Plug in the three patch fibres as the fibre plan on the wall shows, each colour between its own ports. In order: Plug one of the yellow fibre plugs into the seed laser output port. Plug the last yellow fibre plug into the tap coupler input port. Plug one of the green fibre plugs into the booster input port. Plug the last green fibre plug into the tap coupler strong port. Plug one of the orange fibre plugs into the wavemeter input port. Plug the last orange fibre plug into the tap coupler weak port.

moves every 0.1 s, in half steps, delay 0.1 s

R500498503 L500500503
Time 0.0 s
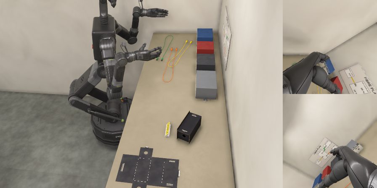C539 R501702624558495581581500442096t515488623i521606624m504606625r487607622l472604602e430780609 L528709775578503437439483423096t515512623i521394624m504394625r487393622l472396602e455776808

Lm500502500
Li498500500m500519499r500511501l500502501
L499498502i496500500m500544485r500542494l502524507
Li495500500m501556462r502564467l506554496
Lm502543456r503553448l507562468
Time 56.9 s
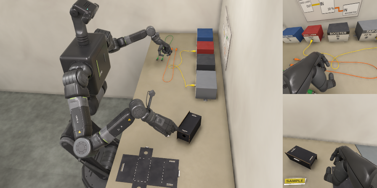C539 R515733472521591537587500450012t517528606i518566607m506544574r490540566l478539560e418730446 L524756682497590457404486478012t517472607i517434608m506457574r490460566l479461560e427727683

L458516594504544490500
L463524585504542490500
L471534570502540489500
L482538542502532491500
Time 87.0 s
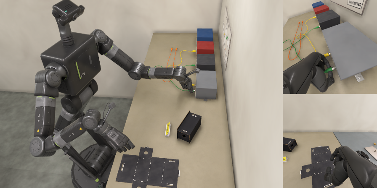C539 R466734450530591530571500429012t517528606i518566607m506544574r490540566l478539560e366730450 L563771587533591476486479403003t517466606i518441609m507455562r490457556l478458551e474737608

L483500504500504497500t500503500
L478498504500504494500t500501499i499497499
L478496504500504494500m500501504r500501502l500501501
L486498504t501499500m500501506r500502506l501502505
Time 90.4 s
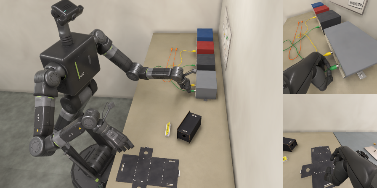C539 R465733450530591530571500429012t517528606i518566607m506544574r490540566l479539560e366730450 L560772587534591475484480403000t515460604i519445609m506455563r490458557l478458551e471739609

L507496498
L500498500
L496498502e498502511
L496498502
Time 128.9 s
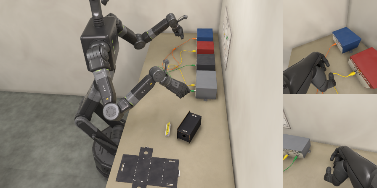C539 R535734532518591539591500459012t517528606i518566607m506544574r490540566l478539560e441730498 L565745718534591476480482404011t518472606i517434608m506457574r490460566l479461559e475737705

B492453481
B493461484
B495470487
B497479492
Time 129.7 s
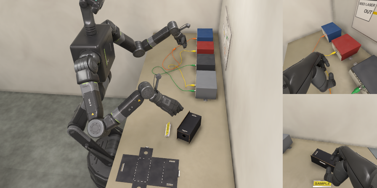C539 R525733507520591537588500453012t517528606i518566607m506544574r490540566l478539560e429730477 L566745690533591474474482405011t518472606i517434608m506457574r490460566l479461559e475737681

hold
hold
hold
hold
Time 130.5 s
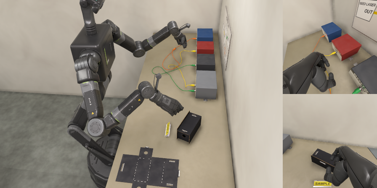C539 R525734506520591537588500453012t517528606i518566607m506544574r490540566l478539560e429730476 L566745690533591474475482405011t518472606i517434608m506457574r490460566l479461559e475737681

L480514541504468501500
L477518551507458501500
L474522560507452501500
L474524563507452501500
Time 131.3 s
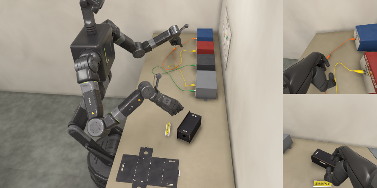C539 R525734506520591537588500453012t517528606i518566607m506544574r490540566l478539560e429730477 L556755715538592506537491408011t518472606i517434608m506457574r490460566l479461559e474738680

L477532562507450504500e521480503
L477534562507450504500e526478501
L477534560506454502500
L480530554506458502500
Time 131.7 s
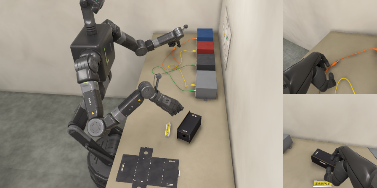C539 R525734506520591537588500453012t517528606i518566607m506544574r490540566l478539560e429730477 L551763729530592524569497427011t518472606i517434608m506457574r490460566l479461559e479735680

L484524542506468502500
L489516528503478503500
L492506515502488501500
hold
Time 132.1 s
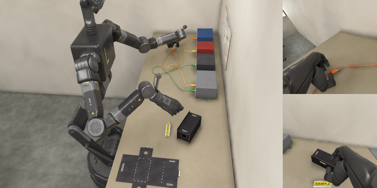C539 R525734506520591537588500453012t517528606i518566607m506544574r490540566l478539560e429730476 L548768738522592532583500444011t518472606i517434608m506457574r490460566l479461559e485728681

L498498499
hold
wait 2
L503512503t500499500i500501500
L506526505t500497499i501504499m500500498r500500498l500500498
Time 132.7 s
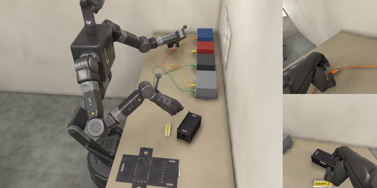C539 R525734506520591537588500453012t517528606i518566607m506544574r490540566l478539560e429730476 L548768738522592533583500444011t518472606i517434608m506457574r490460566l479461559e485728681

L505528507t500499500i500501500m500499500r500499500l500501500
L503524505t500497499i500503499m500500499r500500499l500500499
L502520504t500501500i500501500m500500501r500500501l500500501
L502516504t500498499i500503499m500500499r500500499l500499499
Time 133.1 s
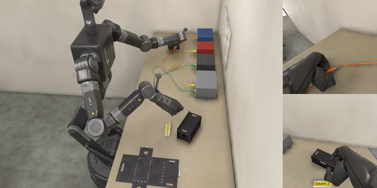C539 R525734506520591537588500453012t517528606i518566607m506544574r490540566l479539560e429730476 L550775739522592532583500444008t518469606i518436607m506457573r490460565l479461559e487726680

L500516503t500501501i500500501m500500501r500500501l500500501
L500514503
L500508500
hold
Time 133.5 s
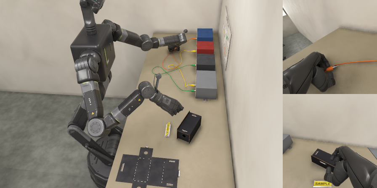C539 R525734506520591537588500453012t517528606i518566607m506544574r490540566l478539560e429730476 L550778740522592533583500444008t518470606i518437607m506457574r490460566l478461559e489724680

hold
Lt500497500i500502501
Lt500495500i500504501
hold
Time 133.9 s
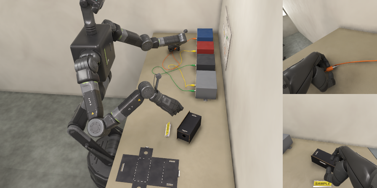C539 R524734506520591537588500453012t517528606i518566607m506544574r490540566l478539560e429730476 L550778740522592533583500444007t518469607i518437607m506457574r490460566l478461560e489724680

Li500504501
Lt500498500i500504501
Lt500501499i500501500
Lt501498498i501504498m500500498r500500497l501499498
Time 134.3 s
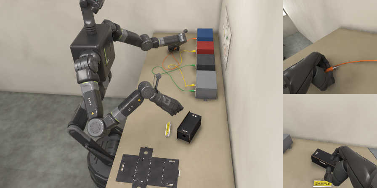C539 R524734506520591537588500453012t517528606i518566607m506544574r490540566l478539560e429730476 L550778740522592533583500444002t518465607i518441608m506457574r490460566l478461560e489724680

Li501504498m500500497
Lm500500497r500500497l501500497
Lt500497499m500500497r500500497l500500498
Lm500500497r500500497l500500498
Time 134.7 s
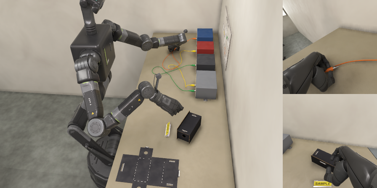C539 R525734506520591537588500453012t517528606i518566607m506544574r490540566l478539560e429730476 L550778740522592533583500444001t518466606i519442606m506457571r490460563l479460557e489724680

Lm500500497r500500497l500500498
Lm500500497r500500497l500499498
L498500499t500496498i500504499m500500497l500499498
L498490499m500500497r500499498l500499498
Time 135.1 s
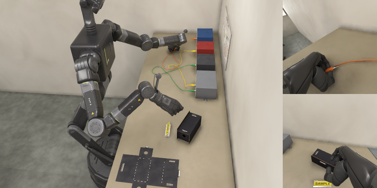C539 R524734506520591537588500453012t517528606i518566607m506544574r490540566l478539560e429730476 L550778740522592533583500444001t518465606i519442607m506457567r490460560l479460554e489724680

L500478497498502499500i500505499r500499498l500499498
L504464495498506499500t500495498i501505498m500499498l500499498
L508456494497510497500m500499498r500499498l500499498
L511454491497510495500
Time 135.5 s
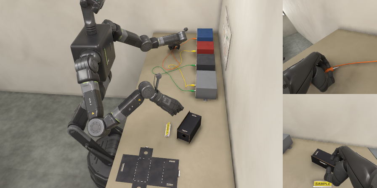C539 R525734506520591537588500453012t517528606i518566607m506544574r490540566l478539560e429730476 L551773739524592531581499442001t518465606i518442607m506456564r490459558l478458552e488725680

L509460489498510496500
L505476494498508499500i501505498m500499499r499499499
hold
hold
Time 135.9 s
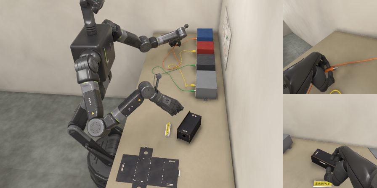C539 R525734506520591537588500453012t517528606i518566607m506544574r490540566l478539560e429730476 L553767737527592528577496437002t517465606i519443607m506455563r490458556l478458551e486727681

hold
L506490481498502499500t501491496i501508496m500500501r500499501
L513484461498504499500t502486493i502512493
L515480447500506497500r500499500
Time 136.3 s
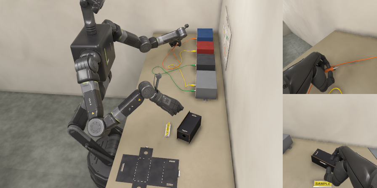C539 R525734506520591537588500453012t517528606i518566607m506544574r490540566l478539560e429730476 L555765734528592527576495436001t518465606i518443608m506455563r490457557l478458551e486728679

L512480441498508496500i503513492
L507480432495514493500t501486492
L503480423495520490500m500500499
L494482413496526486500e457548479
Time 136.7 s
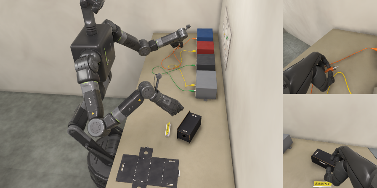C539 R525734506520591537588500453012t517528606i518566607m506544574r490540566l478539560e429730476 L557761719535591522569490428001t518464606i518443608m506455563r490457556l478458551e483734674

L486484403495530485500e449552479
L485484399495534485500e449550477
L485484399495534485500e453544475
L483486400495532488500e459536474
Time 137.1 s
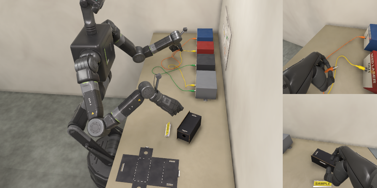C539 R525734506520591537588500453012t517528606i518566607m506544574r490540566l478539560e429730477 L555758700548587510551482416001t518464606i518443608m506455562r490457556l478458551e475742670

L485492399494532489500e463530473
L488496402494530492500e468524472
L488498402492530493500e473520471
L489504400493528496500e477518469
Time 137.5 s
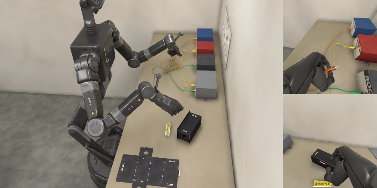C539 R524734506520591537588500453012t517528606i518566607m506544574r490540566l478539560e429730476 L553757677555584495529475407001t518464606i518443608m506455562r490457556l478458551e467749664

L490508399493528499500e484514467
L492514400492526501500e485512466
L491516401490526502500e488510465
L491520404490524505500e492508464
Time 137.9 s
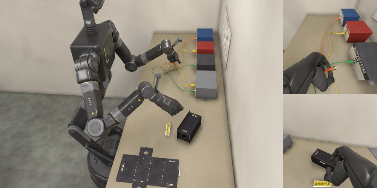C539 R524734506520591537588500453012t517528606i518566607m506544574r490540566l479539560e429730477 L550759654553582479510470405001t518464606i518443608m506455562r490457556l478458551e462752657

L492524403489524506500e493506462
L495524403489522506500e495502461
L499524406489522506500e499500462
L511524417488520508500e512494474
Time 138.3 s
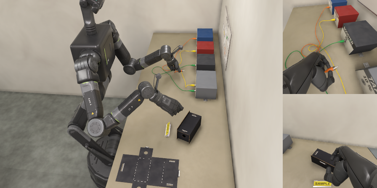C539 R524733506520591537588500453012t517528606i518566607m506544574r490540566l479539560e429730477 L549764632544583465495463407001t518464606i518443608m506455562r490457556l478458551e461753649

L525522435488516508500e530486497
L538518453489512506500e545478515
L545518473492510506500e550474525
L544514486495508506500e550472525
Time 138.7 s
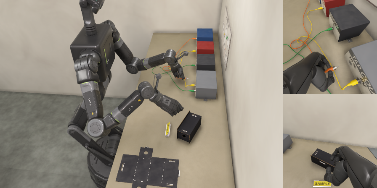C539 R524734506520591537588500453012t517528606i518566607m506544574r490540566l478539560e429730477 L556770617534581453486455412001t518464606i518443608m506455562r490457556l478458551e470749648

L538508493e541474520
L521502497497502500500e522486511
hold
L497498503
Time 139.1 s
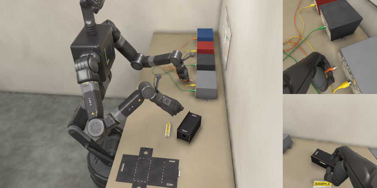C539 R525734506520591538588500453012t517528606i518566607m506544574r490540566l478539560e429730476 L561771616532581451485453413001t518464606i518443608m506455562r490457556l478458551e475746651

hold
hold
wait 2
L499498504
hold
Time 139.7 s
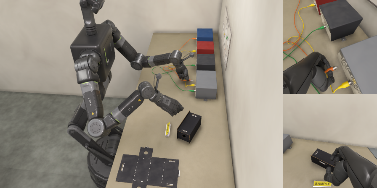C539 R525734506520591537588500453012t517528606i518566607m506544574r490540566l478539560e429730476 L561771616532581451485453413001t518464606i518443608m506455562r490457556l478458551e475746651

hold
hold
L507498504500500503500
L516498503500500506500e523482504
L516498503500500506500e525480508
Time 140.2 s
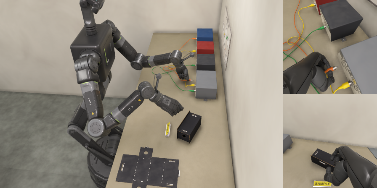C539 R524734506520591537588500453012t517528606i518566607m506544574r490540566l479539560e429730476 L562771616531582451486453413001t518464606i518443608m506455562r490457556l478458551e477744651

L510500504e518486510
L507498501e512488511
L507498501e512490511
L508496499e512490508
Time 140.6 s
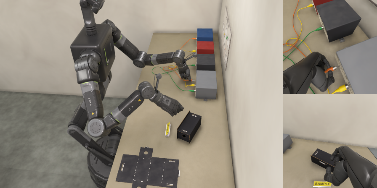C539 R525734506520591537588500453012t517528606i518566607m506544574r490540566l478539560e429730477 L565772616529582451487453413001t518464606i518443608m506455562r490457556l478458551e480742653

L507498501e510490506
L504498501e506492505
hold
hold
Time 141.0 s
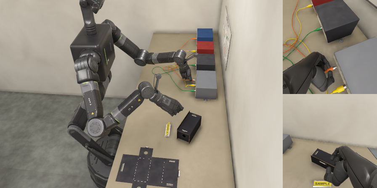C539 R524734506520591537588500453012t517528606i518566607m506544574r490540566l478539560e429730477 L566771616529582451487453413001t517464606i518443608m506455562r490457556l478458551e482740654

hold
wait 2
L506498500t502480487i504520486m500500501
L510498501t504474481i506525480e513490503
L513496498t504473481i506526479e515486508
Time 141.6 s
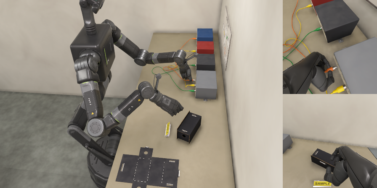C539 R524734506520591537588500453012t517528606i518566607m506544574r490540566l478539560e429730477 L566772616529582451487453413000t517464606i519443608m506455562r490457556l478458551e482740654

L513496498e514486505
Le509492502
L508496499m500500499
hold
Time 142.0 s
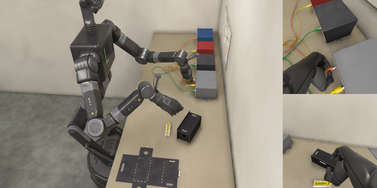C539 R524733506520591537588500453012t517528606i518566607m506544574r490540566l478539560e429730477 L567772616529582451487453413000t516463606i518442608m506455563r490457556l478458551e484738656

hold
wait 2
L502498501t503486492i503515491
L497498503t500501500i500501500
Li500499500
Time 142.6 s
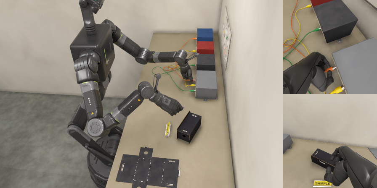C539 R524733506520591537588500453012t517528606i518566607m506544574r490540566l478539560e429730477 L567772616529582451487453413000t516463606i519443608m506455562r490457556l478458551e484738656

L499500502500500500500t499501500i499498500
Lt500501500i500498500
L497500500t500502500i500498500
L490498502t500503501i500497500
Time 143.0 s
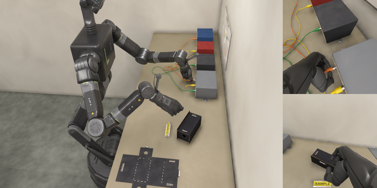C539 R525734506520591537588500453012t517528606i518566607m506544574r490540566l478539560e429730477 L567772616529582451487453413003t516466606i518440608m506455562r490457556l478458551e484738656

L483496504500500497500t500503500
L480496504500502494500t500501500m500501502r500501501l500501501
L482498503t501500500m500501506r500500503
L489496504t501500500r500501504l501502505
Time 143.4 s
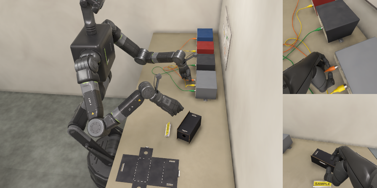C539 R525734506520591537588500453012t517528606i518566607m506544574r490540566l479539560e429730477 L564771616531582451485453413007t516469606i518438608m506455563r490457557l478459551e481740658

Lm500500506r500501503l501501503
Lt501500500m500500506r500503504l501501506
Lt501497500i500503500m500501506r500502506l500501505
Lt501495500i500505500
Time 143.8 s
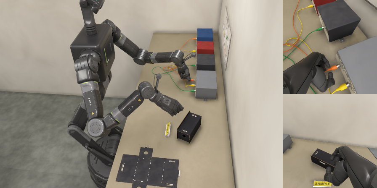C539 R525734506520591537588500453012t517528606i518566607m506544574r490540566l478539560e429730477 L564771616531582451485453413007t517469606i518437608m506456571r490459562l479460556e481741658

Li500505500m500500502
Li501505500
Li501505500l501500500
Lt500499500i501505500
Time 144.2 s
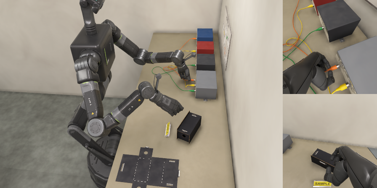C539 R525734506520591537588500453012t517528606i518566607m506544574r490540566l478539560e429730477 L564771616531582451485453413000t518464606i518442608m506457574r490460566l478461559e481741658

Lt500498500i500500499
Lt501497497i501505496m500500499
Lt502487491i503514490m500500497r500500497l500500498
Lt503479485i505522484
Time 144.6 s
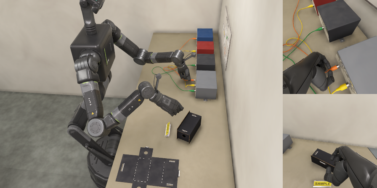C539 R525734506520591537588500453012t517528606i518566607m506544574r490540566l478539560e429730477 L564771616531582451485453413000t518463607i519444608m506456574r490460566l479461559e481741658

Lt503477483i505522482m500500497r500500497l501500497
L506496500t503477484i505522483m500500497r500500497l501499497
L511496499m500500497r500500497
L515494498t504477484i505523482m500500497r500500497l500500498
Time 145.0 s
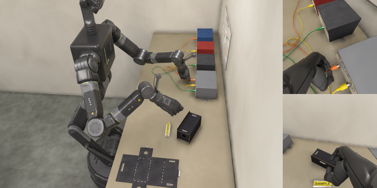C539 R524734506520591537588500453012t517528606i518566607m506544574r490540566l478539560e429730477 L563772616530582451485453413000t517461605i519447607m506456570r490460563l479461556e481741658

L521494494m500500497r500500497l500500498
L524492491
L523490489i506524481m500500497r500499497l500499498
L518492492
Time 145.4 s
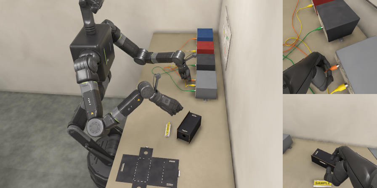C539 R524733506520591537588500453012t517528606i518566607m506544574r490540566l478539560e429730477 L565772616530582451486454413000t516461605i519446608m507456567r490460559l479460554e482740657

L517490496m500500497l500499498
L517492499
L518494500m500499498r500499499l500499499
L518496497
